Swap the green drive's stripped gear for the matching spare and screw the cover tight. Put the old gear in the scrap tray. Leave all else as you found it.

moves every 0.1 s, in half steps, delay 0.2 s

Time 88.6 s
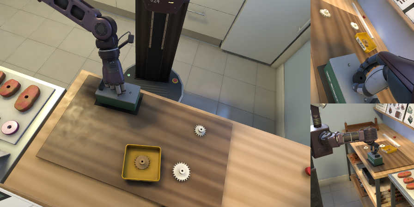C562 R483644341500600501510501401024t513522604i520558605m505559605r492533550l482533545e421577390

R502500501499612502500e615426428
R500500500499612502500r500501499e626420439
R499500502499612502500e628432455
R499500502501614503500e628440467
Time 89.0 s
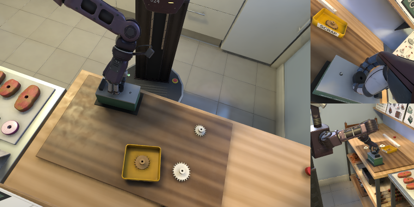C562 R483644341500600500438500421024t513522604i520557605m505558605r492534548l482534544e442565376

R499500502499612502500e614458478
R499500502500614500500t501517495m500492497r500501499l500501499e593476484
R499500502500614500500e567498486
R501500503500600500500t500512497i499495498m500495498e548508488
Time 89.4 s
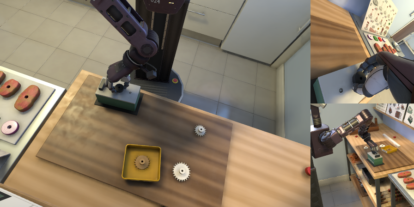C562 R483644341500600500401500488024t514521604i520557605m505557605r492535548l482534543e464556371

R501500503500564500500t500503500i500499500m500499500r500499501l500499501
R501500504500516500500t501499500i500502500m500501500l500499501e513498500
R501500504500456500500t501496500i500504500m500503500
R503500503500412500500t501494500i500507500m500506500r500500501
